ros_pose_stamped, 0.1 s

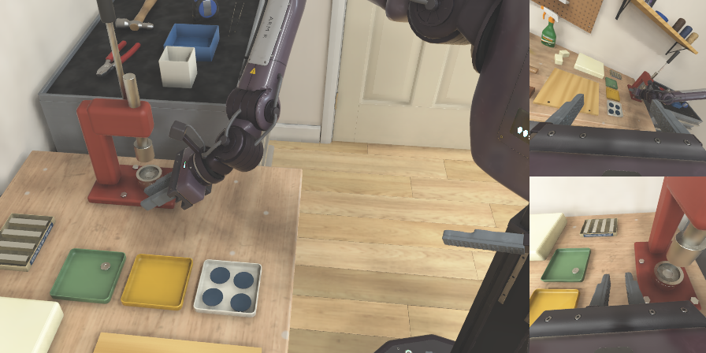R 446 -527 72, 63 -53 -57, -64 -77 0, 24. L 389 32 329, 43 -86 -27, -74 -51 44, 110. Camera 714 154 766, -46 -58 -68, -78 63 0
right_pose: {position: {x: 0.4458, y: -0.5266, z: 0.0722}, orientation: {x: 0.834, y: -0.303, z: 0.434, w: 0.158}}
right_gripper: {position: 0.0242}
left_pose: {position: {x: 0.3885, y: 0.0319, z: 0.3295}, orientation: {x: 0.757, y: -0.247, z: 0.426, w: 0.430}}
left_gripper: {position: 0.1100}

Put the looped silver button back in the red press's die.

right_pose: {position: {x: 0.4866, y: -0.5023, z: 0.0690}, orientation: {x: 0.852, y: -0.248, z: 0.443, w: 0.129}}
left_pose: {position: {x: 0.3884, y: 0.0318, z: 0.3297}, orientation: {x: 0.756, y: -0.247, z: 0.427, w: 0.430}}
